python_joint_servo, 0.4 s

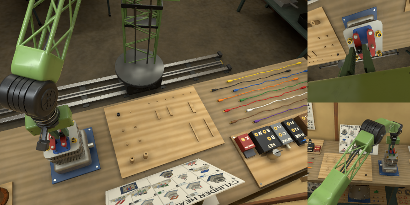R joints 15 62 57 0 61 -33, 1079 -278 230, -1 0 -100, 30 -95 0, 19. Torso joints 853. Base. Camera 1339 -40 864, -53 9 -85, 4 100 9
arm.servo_j([0.266, 1.085, 0.990, -0.001, 1.071, -0.574])
arm.gripper.move(0.019)
torso.move(0.853)
base.move(0.000, 0.000, 0.000)

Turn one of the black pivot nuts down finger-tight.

arm.servo_j([0.266, 1.084, 0.994, -0.004, 1.066, -1.244])
